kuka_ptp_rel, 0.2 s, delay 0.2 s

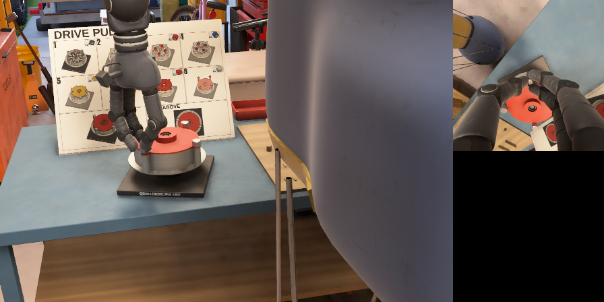R joints 89 -8 -101 98 -80 -3 162, 540 286 121, 0 -1 -100, 83 56 -1, 0, tips 0 -11 177, 15 10 178, -15 12 179. Torso joints 853. Camera -428 410 534, 87 -26 -42, -30 -95 -2

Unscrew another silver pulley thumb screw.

PTP_REL {A1 1.20, A2 -0.17, A3 -1.26, A4 0.39, A5 1.60, A6 1.03, A7 -20.25}
SET_thumb({thumb_x 0.0, thumb_y 1.2, thumb_z -0.4})
SET_index({index_x 0.0, index_y -1.6, index_z -0.9})
SET_middle({middle_x 0.0, middle_y -1.0, middle_z -0.1})
